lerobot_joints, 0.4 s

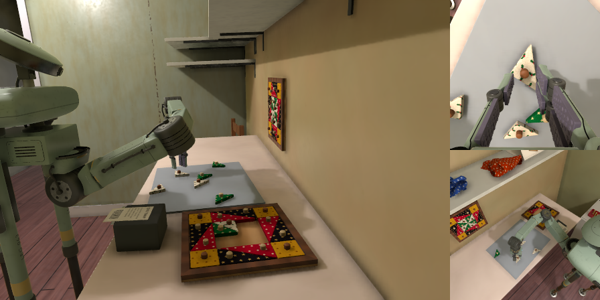R joints 11 112 -75 108 -65 96 -28, 517 327 64, 0 0 -100, 76 65 0, 32. Torso joints 518. Base. Camera 668 -890 426, 4 97 -25, 100 -5 -4
{"j1.pos": 10.7, "j2.pos": 111.9, "j3.pos": -75.0, "j4.pos": 108.1, "j5.pos": -64.6, "j6.pos": 96.5, "j7.pos": -28.4, "grip.pos": 27, "t1.pos": 518.0, "forward.pos": 0.0, "left.pos": 0.0, "turn_left.pos": 0.0}

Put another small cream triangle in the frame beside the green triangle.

{"j1.pos": 11.1, "j2.pos": 110.8, "j3.pos": -76.7, "j4.pos": 110.2, "j5.pos": -66.1, "j6.pos": 94.6, "j7.pos": -26.6, "grip.pos": 13, "t1.pos": 518.0, "forward.pos": -0.2, "left.pos": 0.1, "turn_left.pos": 0.0}
